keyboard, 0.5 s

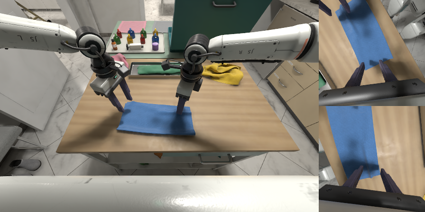R 102 434 308, 0 100 0, 40 0 92, 67. L -147 412 301, 11 99 -2, -38 2 -93, 55. Base. Head 0 55. Camera 1311, 0 82 57, 100 0 0

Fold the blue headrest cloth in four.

R> a16 r5 w4 e18 z3 L> d19 s38 i7 e19 j2 z6
